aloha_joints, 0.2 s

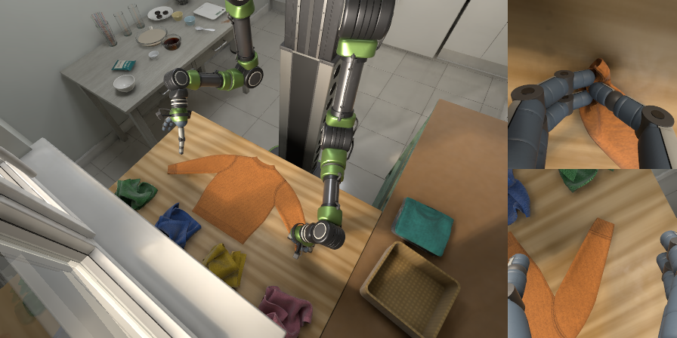R joints 19 -10 130 38 -88 93, 483 -292 1008, 46 -19 -87, -39 -92 0, 126, tips 0 -75 146, 12 74 147, -12 74 147. L joints 23 15 74 39 -99 75, 524 335 815, 1 0 -100, 10 -99 0, 0, tips 0 5 141, 12 -6 144, -12 -6 144. Torso joints 698. Base. Camera 820 407 1833, -40 -35 -85, -57 82 -7
[0.402, 0.256, 1.284, 0.676, -1.735, 1.313, 0.00, 0.000, 0.005, 0.141, 0.012, -0.006, 0.144, -0.012, -0.006, 0.144, 0.330, -0.173, 2.266, 0.665, -1.537, 1.618, 1.00, 0.000, -0.075, 0.146, 0.012, 0.074, 0.147, -0.012, 0.074, 0.147, 0.698, 0.000, 0.000, 0.000]

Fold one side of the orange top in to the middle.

[0.380, 0.244, 1.347, 0.665, -1.763, 1.364, 0.00, 0.000, -0.007, 0.135, 0.012, 0.004, 0.139, -0.012, 0.003, 0.140, 0.331, -0.172, 2.266, 0.666, -1.538, 1.618, 1.00, 0.000, -0.075, 0.146, 0.012, 0.074, 0.147, -0.012, 0.074, 0.147, 0.698, 0.000, 0.000, 0.000]
